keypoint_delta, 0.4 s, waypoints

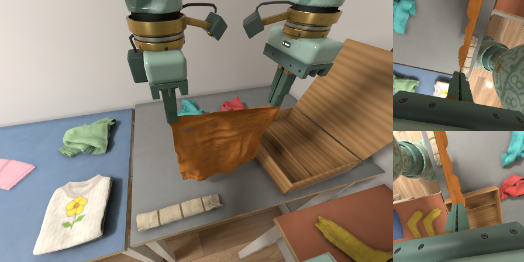R 168 189 281, 0 100 -1, -24 0 97, 1. L -47 187 225, 0 100 -1, 25 -1 -97, 2. Base. Head -14 46. Camera 502, 0 72 70, 100 0 0

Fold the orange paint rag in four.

R504521485501500503503500495 L504522484498501503500501494 B500500500 E501500
